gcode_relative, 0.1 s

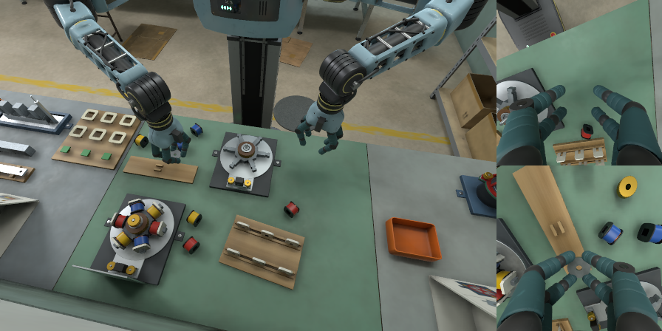R 489 -130 74, 1 0 -100, -93 36 -1, 8, tips 19 -13 130, 19 11 130, -19 12 130, -19 -11 130. L 402 253 115, -1 0 -100, 35 94 0, 38, tips 19 27 131, 19 -27 131, -19 -27 131, -19 27 131. Base. Camera 839 146 647, -52 -9 -85, -19 98 0

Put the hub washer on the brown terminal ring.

T1 G91 G1 X-8.8 Y25.0 Z8.5 A-0.1 B-0.1 C3.9 S0.0
T1 M100 (index) 0.0 -1.0 -1.0
T1 M100 (middle) 0.0 -1.0 -0.5
T1 M100 (ring) 0.0 1.1 -0.9
T2 G91 G1 X0.0 Y0.3 Z-0.1 A0.0 B0.0 C0.0 S38.5
